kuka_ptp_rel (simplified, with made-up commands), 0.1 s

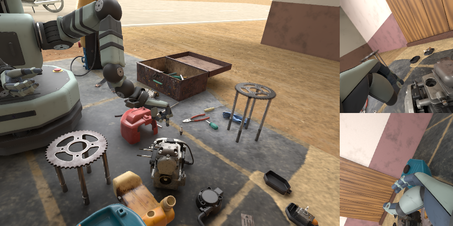R joints 60 7 90 121 -79 62 -64, 473 111 422, 48 83 29, 86 -37 -37, 34, tips 13 16 105, 19 63 105, 6 62 105, -9 34 55. L joints 125 33 9 100 51 37 50, 544 488 212, 45 20 -87, -25 -91 -33, 0, tips 18 -38 68, 14 -40 105, 5 -37 62, -8 -34 56. Torso joints 17. Camera 1103 145 646, -73 46 -51, 50 86 6

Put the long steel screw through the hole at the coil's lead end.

R: GRIP(33.5)
L: PTP_REL {A1 0.39, A2 -0.95, A3 -1.21, A4 0.98, A5 -1.24, A6 1.72, A7 -2.82}
